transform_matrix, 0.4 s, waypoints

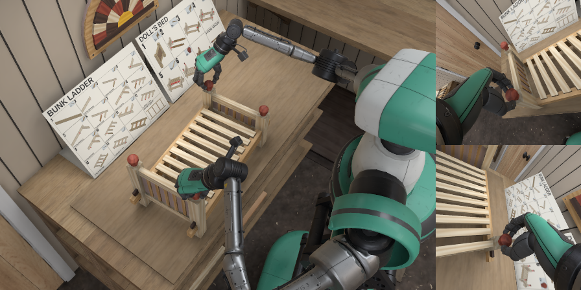R 590 -305 215, 0 -1 -100, 70 71 0, 25, tips 13 25 124, 25 65 125, 5 65 125, -10 43 56, -22 42 51. L 452 148 280, 1 1 -100, -100 -2 -1, 24, tips 14 -25 124, 24 -65 125, 6 -63 125, -10 -43 56, -22 -42 51. Base. Camera 184 659 1320, 21 -54 -82, -93 -36 0
right matrix: -0.713 0.701 0.003 0.590 0.701 0.713 -0.008 -0.305 -0.007 -0.004 -1.000 0.215; gripper: 0.025; thumb: 0.013 0.025 0.124; index: 0.025 0.065 0.125; middle: 0.005 0.065 0.125; ring: -0.010 0.043 0.056; little: -0.022 0.042 0.051
left matrix: 0.017 -1.000 0.007 0.452 -1.000 -0.017 0.013 0.148 -0.013 -0.007 -1.000 0.280; gripper: 0.024; thumb: 0.014 -0.025 0.124; index: 0.024 -0.065 0.125; middle: 0.006 -0.063 0.125; ring: -0.010 -0.043 0.056; little: -0.022 -0.042 0.051
base: 0.000 0.000 0.000

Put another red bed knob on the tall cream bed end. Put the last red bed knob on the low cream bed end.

right matrix: -0.139 0.990 -0.003 0.591 0.990 0.139 -0.006 -0.306 -0.005 -0.004 -1.000 0.214; gripper: 0.010; thumb: 0.019 0.053 0.114; index: 0.022 0.050 0.120; middle: 0.005 0.054 0.121; ring: -0.011 0.043 0.056; little: -0.021 0.041 0.051
left matrix: -0.598 -0.801 0.006 0.451 -0.801 0.598 0.011 0.145 -0.013 0.002 -1.000 0.279; gripper: 0.009; thumb: 0.019 -0.053 0.115; index: 0.021 -0.049 0.120; middle: 0.006 -0.054 0.122; little: -0.021 -0.042 0.050
